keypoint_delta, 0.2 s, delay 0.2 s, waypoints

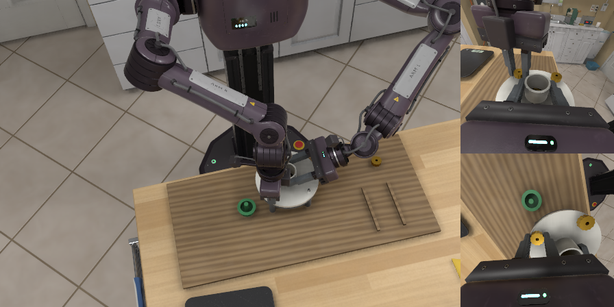R 4 1264 654, 0 100 1, 12 -1 99, 27. L 45 1253 709, -93 34 -16, -17 0 99, 49. Base. Camera 1366, -7 85 52, 100 8 0

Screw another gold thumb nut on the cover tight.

R500499499498501491502501511 L500499501495503523506502470 B500501500
